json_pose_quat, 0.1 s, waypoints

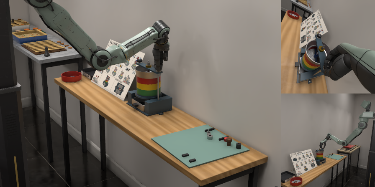R 725 55 259, 0 0 -100, 62 78 0, 18, tips 17 36 148, 31 73 150, 7 74 150, -14 51 68. Base. Camera -581 -1855 966, 50 79 -35, 85 -53 0
{"arm": {"position": [0.725, 0.055, 0.259], "rotation": [0.002, -0.331, -0.944, -0.001], "gripper": 0.018, "thumb": [0.017, 0.036, 0.148], "index": [0.031, 0.073, 0.150], "middle": [0.007, 0.074, 0.150], "ring": [-0.014, 0.051, 0.068]}, "base": [0.000, 0.000, 0.000]}

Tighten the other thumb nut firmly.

{"arm": {"position": [0.726, 0.054, 0.259], "rotation": [0.000, -0.493, -0.870, 0.003], "gripper": 0.003, "thumb": [0.026, 0.068, 0.136], "index": [0.028, 0.057, 0.144], "middle": [0.007, 0.059, 0.144], "ring": [-0.014, 0.050, 0.068]}}
